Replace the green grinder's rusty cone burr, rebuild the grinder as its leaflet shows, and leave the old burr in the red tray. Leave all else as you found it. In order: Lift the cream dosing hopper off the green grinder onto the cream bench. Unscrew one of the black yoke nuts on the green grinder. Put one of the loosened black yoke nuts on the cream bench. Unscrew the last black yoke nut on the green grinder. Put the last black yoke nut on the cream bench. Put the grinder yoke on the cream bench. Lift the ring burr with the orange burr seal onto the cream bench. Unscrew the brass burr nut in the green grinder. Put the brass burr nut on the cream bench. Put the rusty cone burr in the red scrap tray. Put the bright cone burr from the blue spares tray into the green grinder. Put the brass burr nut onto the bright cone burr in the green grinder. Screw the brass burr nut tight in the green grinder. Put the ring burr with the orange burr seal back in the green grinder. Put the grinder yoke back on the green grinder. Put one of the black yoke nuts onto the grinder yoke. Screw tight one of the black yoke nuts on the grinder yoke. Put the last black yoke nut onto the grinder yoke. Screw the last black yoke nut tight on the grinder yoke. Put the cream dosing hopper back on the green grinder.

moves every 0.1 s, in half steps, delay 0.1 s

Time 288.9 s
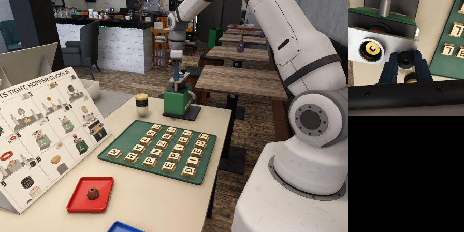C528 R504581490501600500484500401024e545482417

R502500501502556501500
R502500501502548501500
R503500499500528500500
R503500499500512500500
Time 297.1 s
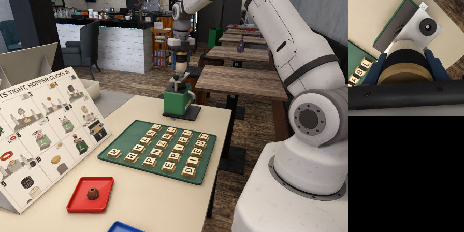C528 R508573503500600500590500544057e547486423

R501512498
R501512498
R500510500
hold
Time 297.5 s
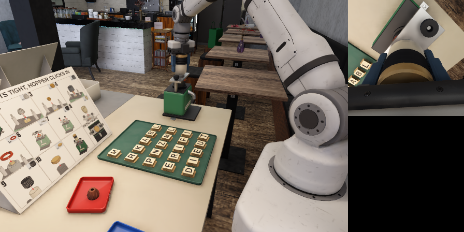C528 R508575503500600500590500544057e546487423

R502508501
hold
hold
R500500500
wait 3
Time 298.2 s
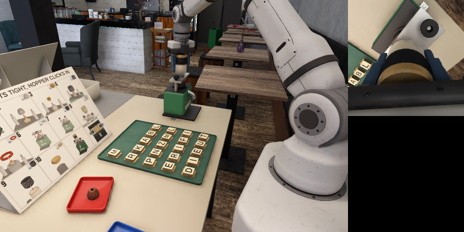C528 R508575503500600500590500544057e546487423

hold
hold
hold
hold
R500500500500500500521
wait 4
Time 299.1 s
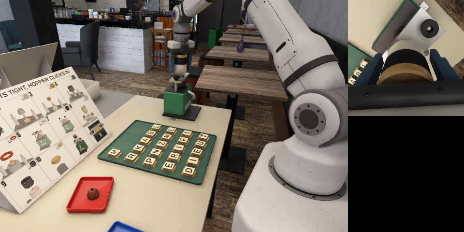C528 R508575503500600500590500544078e546487423

hold
R500496500
R501484498
R503470499
R503458499
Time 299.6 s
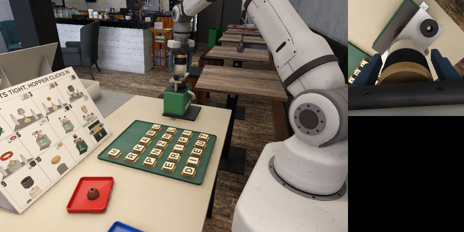C528 R508573503500600500590500544078e547486422

R500448500
R500444500
R502444496
R507438486
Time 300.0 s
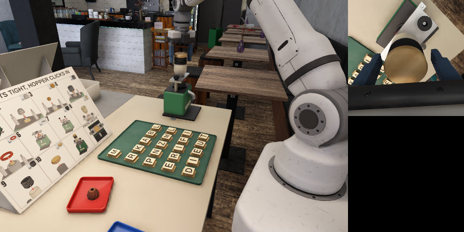C528 R508562503500600500590500544078e548483420

R514434469
R529446438
R541460418
R545468409
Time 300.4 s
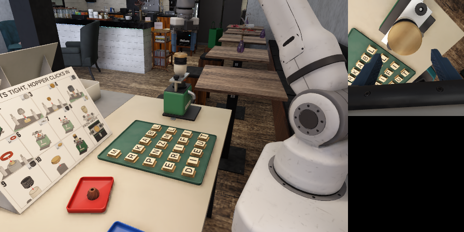C528 R513550493500600501590500544078e554471408

R540476415
R530484437
R519488460
R509494482
